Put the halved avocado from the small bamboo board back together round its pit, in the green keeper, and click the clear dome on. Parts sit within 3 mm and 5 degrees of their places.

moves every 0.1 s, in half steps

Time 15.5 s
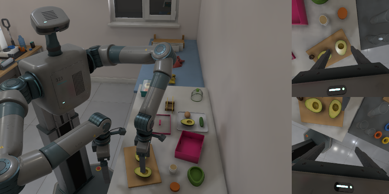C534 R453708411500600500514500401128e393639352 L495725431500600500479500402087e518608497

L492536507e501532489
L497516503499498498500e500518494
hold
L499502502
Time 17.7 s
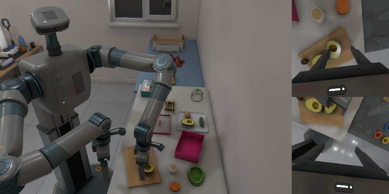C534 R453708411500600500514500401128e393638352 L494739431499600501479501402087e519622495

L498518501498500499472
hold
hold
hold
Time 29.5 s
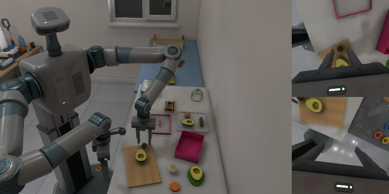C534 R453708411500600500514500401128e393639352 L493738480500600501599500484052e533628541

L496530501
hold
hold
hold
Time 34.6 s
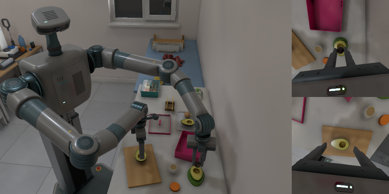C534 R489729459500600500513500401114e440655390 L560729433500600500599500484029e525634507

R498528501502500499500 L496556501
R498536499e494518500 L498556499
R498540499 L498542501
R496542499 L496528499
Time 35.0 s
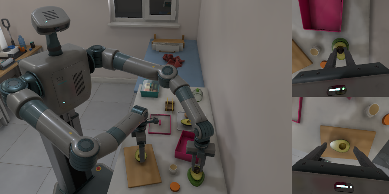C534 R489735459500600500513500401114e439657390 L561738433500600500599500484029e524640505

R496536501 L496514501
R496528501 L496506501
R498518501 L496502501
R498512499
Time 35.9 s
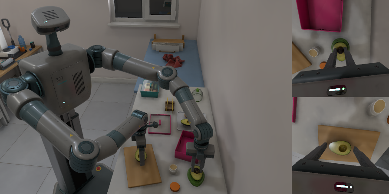C534 R489741459500600500513500401107e438661391 L560740433500600500599500484030e524642504

hold
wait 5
R498498499
hold
R497498497
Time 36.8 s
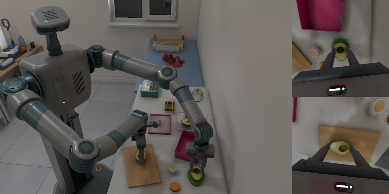C534 R489741459500600500514500401087e438661391 L560740433500600500599500484044e524642504

hold
hold
hold
R498470501 L496470501
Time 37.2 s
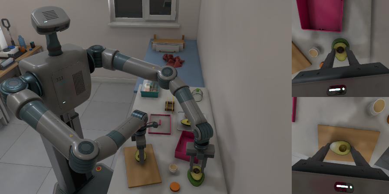C534 R488741458500600500514500401087e438661391 L560740433500600500599500484044e524642504

R498440501502502499500 L495444504496500501540
R504416501519506494500 L489420505479502506540e529450564
R513410502536512489500 L478414511458506514536
R525414499554516484500 L466416520443508519500
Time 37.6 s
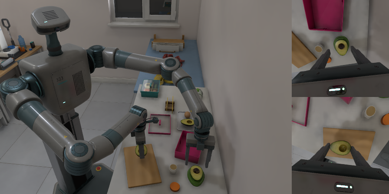C534 R490728459504599513509513401087e435657386 L559728434495599486598502482087e528634515

R532422497563520481500 L457422531435508521500
R541432490568520482500 L452432541432508522500
R547438482570520483500e408556444 L446442549432508522500
R553444476571518485500 L443448554430506523500
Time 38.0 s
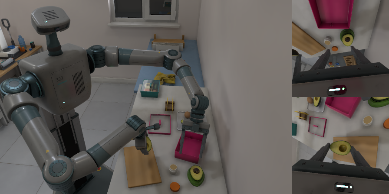C534 R497716457516586549502549413087e421664374 L551718441483585450597506476087e534636547

R557448473573518487500 L442450559429506521500
R558452470574518489500 L445452562429506521500
R559454466574516490500 L446452564430504519500
R556454465571514492500 L448452563432504518500e444588627
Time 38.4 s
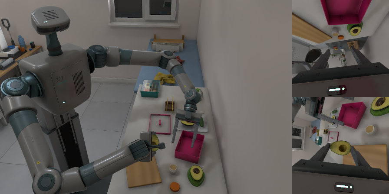C534 R508708452526557578498581442087e410677372 L541710451472557422595506470087e528650576

R555454467569512492500 L450452563434504515500e440584607
R554454470569510494500 L449452559434502515500e437584592
R554454471569508494500 L448452557434502515500
R548458479563506496500 L449458540439500514500
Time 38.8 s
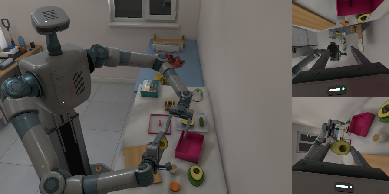C534 R517701447532521592499598479087e410689380 L532702460467522408594502467087e518663594

R541464492551504495500 L457464517449500511500
R528474502537502497500 L468474497463500509500
R517484509522502498500 L478486488477500507500
R507492510 L488494489
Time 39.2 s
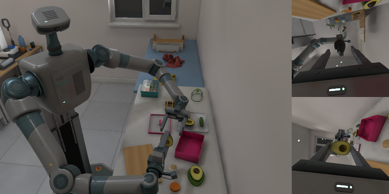C534 R523697447533500594500600500087e414694390 L528699460467501406594500467087e512674597

L491496492
hold
R497496503
hold
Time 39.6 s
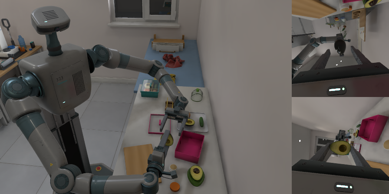C534 R523697448534500594500600500087e415695390 L527698460467500406594500467087e511675596

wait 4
L498498499
hold
L497498497
hold
hold
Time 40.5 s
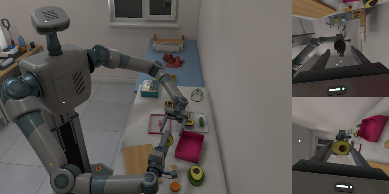C534 R523697448534500594500600500087e415695390 L527698459467500406594500467087e511675596

hold
L490498486
L485498471
L478498452498500501500
L475498443
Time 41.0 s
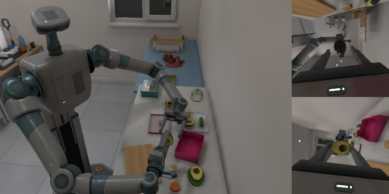C534 R523697448534500594500600500087e415695390 L526698456467500406594500467087e512677593

L475498443
L479498452
L484496467
L490496480
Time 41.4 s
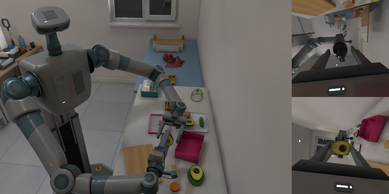C534 R523697448534500594500600500087e415695390 L523699447467499406594500467087e513680588

hold
hold
hold
L496498499499500498472
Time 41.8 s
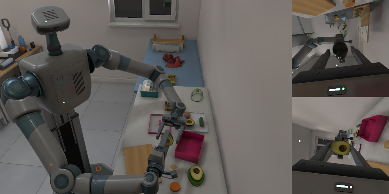C534 R523697448534500594500600500087e415695390 L522698446467499406594500467087e513680587

hold
hold
hold
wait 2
R496498499502500499522
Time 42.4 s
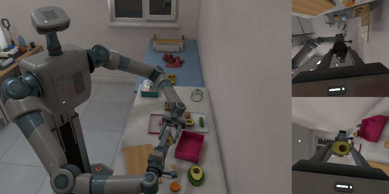C534 R523697448534500594500600500088e415695390 L522698446467499406594500467062e513680587

hold
hold
hold
R496494495 L506502500506500498500
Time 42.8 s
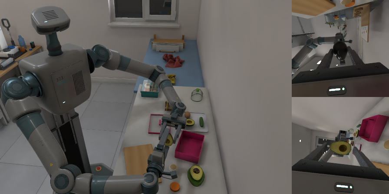C534 R523697448534499594500600501110e415695391 L522698446467499406594499467061e513680587

R492490486 L523506501514500498500
R488482472 L540514494529500493500
R482476461 L553524482549500488500e553420461
R479472452 L562530469564500483500e560408443
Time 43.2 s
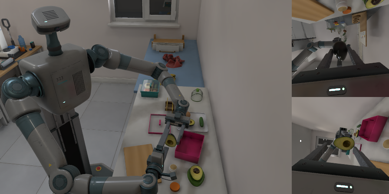C534 R522695444534499594500600501110e414694389 L528701445467514407594502466061e518672584

R476470447 L568534463572498483500e560408422
R476470447 L570532461576494482500e560402401
R476472447 L572532462577492479500
R478472448 L573530464577492477500
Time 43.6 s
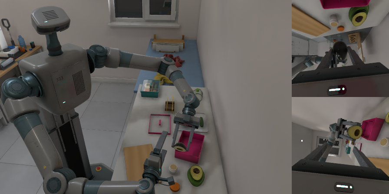C534 R518690435534499594500600501110e411692384 L539707438471554421595506469061e528656570

R478472448 L572530468577492477500
R478472446e496472472 L571532471577492477500
R478476446e495472475 L569536473576490475500
R478488448e496478480 L562546477576490475500
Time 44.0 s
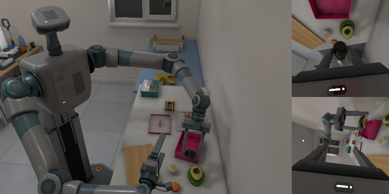C534 R515686426534499594500600501110e408688379 L552714433482586452597507476061e533640544

R479508456e500490492 L552556485576490473500
R484524467e504498501 L536558494568492476500
R489532483e508504506 L519552501556494479500
R494526493e511504509 L508540506540496486500
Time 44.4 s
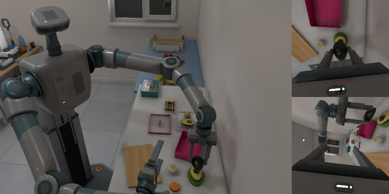C534 R513689419534499594500600501110e407688378 L560723431496599489598502482061e528635515

R496518501 L498530507524498491500
L496520507
R499504504498500501500
L497504503
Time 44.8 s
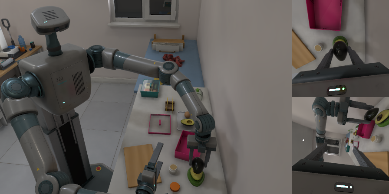C534 R513692419534499594500600501110e407688378 L560727432500600500599500483061e525636507

hold
L496500501
hold
hold
hold
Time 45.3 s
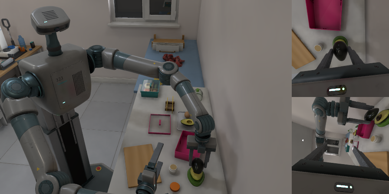C534 R513692419534500594500600500110e407688378 L560728432500600500599500483061e525637507

hold
hold
hold
R497498503 L499496504
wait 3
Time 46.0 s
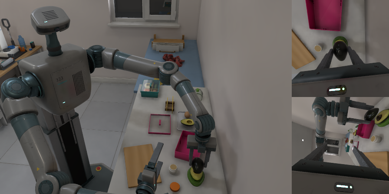C534 R513692420534500594500600500110e407688378 L560728432500600500599500483061e525637507

hold
L496518501500498500500
L496540501
L496556501
L497556503
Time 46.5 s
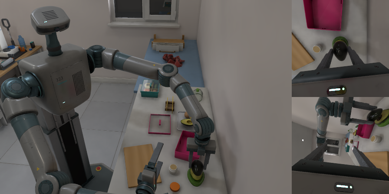C534 R513692420534500594500600500110e407688378 L560733432500600500599500484061e525640506

L497542503
L497528503
R497496503 L496514501
hold
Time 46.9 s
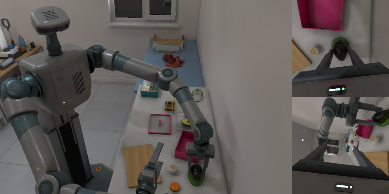C534 R513692420534500594500600500110e407688378 L560740432500600500599500484061e524644505

L499502502
L499500502500500500519
hold
hold
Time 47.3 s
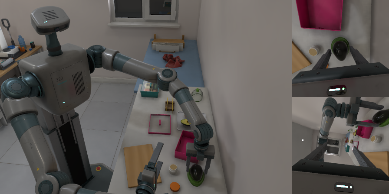C534 R513692420534500594500600500110e407688378 L560740432500600500599500484080e523645505

hold
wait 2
L497470503
L498438507499502498500
L503402524499508498500
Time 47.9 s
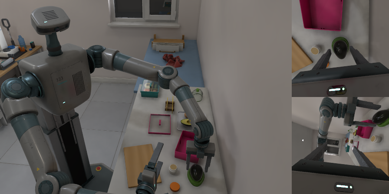C534 R513692419534500594500600500110e407688378 L560734432500600500599499483080e524642506

L507388552500516500470
L514406590500522500500
L521438621501524502500
L526468643501526502500
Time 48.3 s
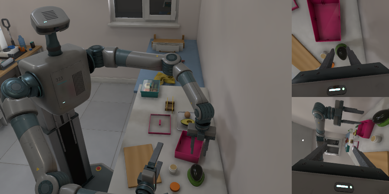C534 R513692420534500594500600500110e407688378 L563720447501600499596499471050e530631521

Re511496503 L526484651501526502500e524482631
L527492653501526502500e514486633
L527494653502526499500e508492627
L527494653502524499500e500496627
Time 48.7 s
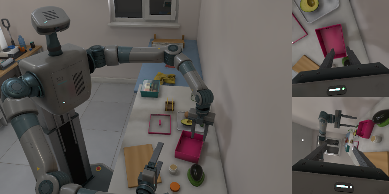C534 R513692420534500594500600500110e407688378 L568719473501600499590499457050e534628546

L526494651502524499500e494494621
L527496653501524502500
L526496651501526502500
L526494651501526502500
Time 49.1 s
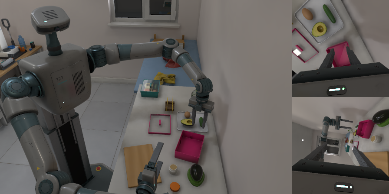C534 R513692420534500594500600500110e407688378 L573719499500600499583499444050e532627568

L524494651502526499500
L524494651502524499500
L524494651502524499500
L526494651500526500500
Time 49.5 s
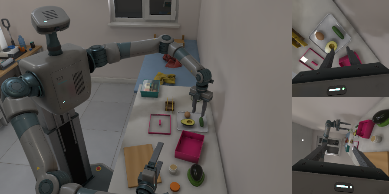C534 R513692420534500594500600500110e407688378 L578718525501600499574499432050e526628587

L526494651500526500500e463502580
L526494651502526499500e463500573
L526494651502524499500e464502567
L526494651502524499500e466508560
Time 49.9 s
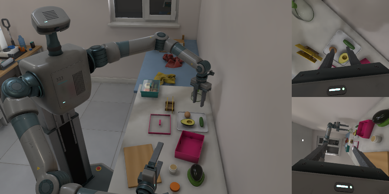C534 R513692420534500594500600500110e407688378 L583718550500600499562499422050e519628602

L526494651500526500500e466506554
L526494651500526500500
L526494651502526499500
L526494651502526499500
